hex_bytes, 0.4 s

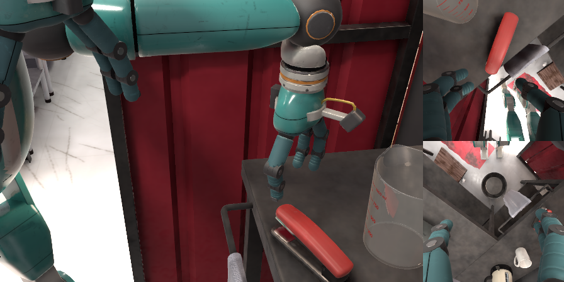R -136 205 349, 0 100 0, 60 0 80, 126, tips 0 -75 146, 12 74 147, -12 74 147. L 117 399 503, 1 100 -1, -61 0 -80, 70, tips 0 44 145, 12 -47 147, -12 -39 147. Camera 1330, 0 56 83, 100 0 0

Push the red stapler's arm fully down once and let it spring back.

8008008008008008000008008008008008008008008008006F373D4DF8008008000008008FE80580075480F80071E80D
